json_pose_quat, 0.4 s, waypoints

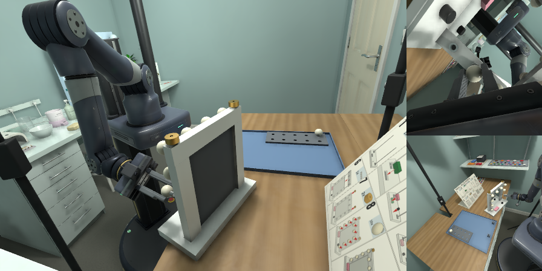R 473 -212 128, 95 24 -21, -11 86 50, 28. Base. Camera 843 -413 454, -66 62 -43, 72 68 -12
{"arm": {"position": [0.473, -0.212, 0.128], "rotation": [0.580, 0.111, 0.770, 0.241], "gripper": 0.028}, "base": [0.000, 0.000, 0.000]}

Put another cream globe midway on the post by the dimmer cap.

{"arm": {"position": [0.478, -0.211, 0.126], "rotation": [0.580, 0.114, 0.770, 0.241], "gripper": 0.000}}
